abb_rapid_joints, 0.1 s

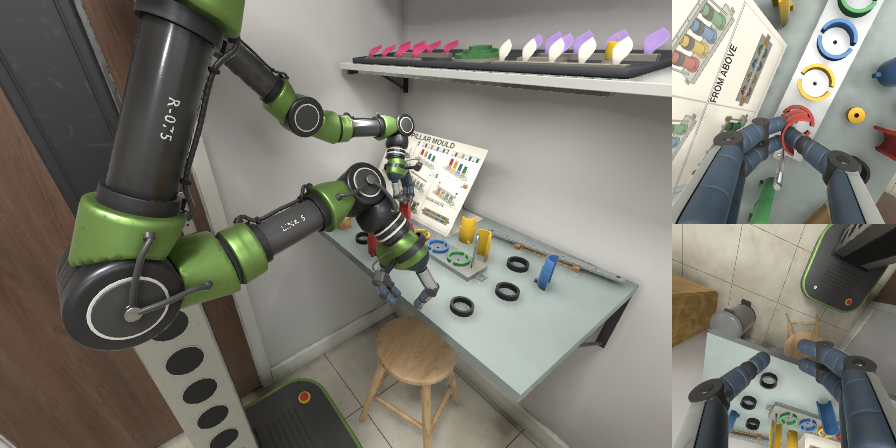R joints -8 -39 133 -41 -77 -104, 272 -271 1035, 10 -3 -99, -45 89 -7, 30, tips 0 -24 145, 12 23 147, -12 23 147. L joints -4 34 46 25 -106 19, 628 114 974, 19 -21 -96, -93 -35 -11, 0, tips 0 7 145, 12 -6 146, -12 -5 146. Torso joints 842. Base. Camera -53 -601 1484, 42 74 -52, 84 -53 -8
T_ROB_R: MoveAbsJ [-8.4,-39.0,132.7,-41.2,-76.7,-103.5], vmax, fine, tool0;
T_ROB_R: g_MoveTo 29.5;
T_ROB_R: Set_thumb [0.0,-23.9,145.3];
T_ROB_R: Set_index [11.5,22.8,146.5];
T_ROB_R: Set_middle [-11.5,22.8,146.5];
T_ROB_L: MoveAbsJ [-3.6,34.1,45.8,25.2,-106.5,19.3], vmax, fine, tool0;
T_ROB_L: g_MoveTo 0.0;
T_ROB_L: Set_thumb [0.0,6.7,144.6];
T_ROB_L: Set_index [11.5,-6.0,146.2];
T_ROB_L: Set_middle [-11.5,-5.4,146.3];
Set_torso [841.6];
Set_base [0.0,0.0,0.0];

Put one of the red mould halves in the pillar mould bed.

T_ROB_R: g_MoveTo 29.7;
T_ROB_R: Set_thumb [0.0,-23.9,145.1];
T_ROB_R: Set_index [11.5,22.8,146.4];
T_ROB_R: Set_middle [-11.5,22.8,146.4];
T_ROB_L: MoveAbsJ [-3.6,34.3,44.9,25.1,-105.6,18.9], vmax, fine, tool0;
T_ROB_L: Set_thumb [0.0,-5.2,139.0];
T_ROB_L: Set_index [11.5,4.4,141.6];
T_ROB_L: Set_middle [-11.5,3.8,142.4];
